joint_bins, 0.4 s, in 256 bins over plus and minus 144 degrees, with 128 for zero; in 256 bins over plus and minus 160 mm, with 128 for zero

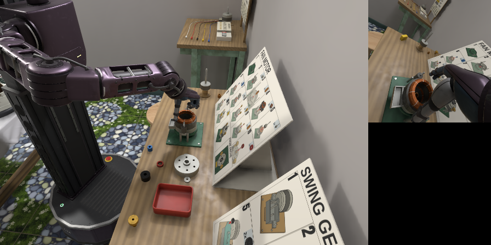R joints 90 20 -100 80 104 -44 -22, 540 61 103, 2 0 -100, 25 97 0, 81, tips 12 -11 103, 20 89 104, 5 90 106, -8 34 55, -18 33 50. Torso joints 641. Base. Camera 825 -517 578, -35 69 -63, 89 45 0

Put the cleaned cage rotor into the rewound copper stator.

128 127 129 127 130 127 130 226 128 138 129 128 115 129 129 118 128 128 128 128 128 128 128 128 128 128 128
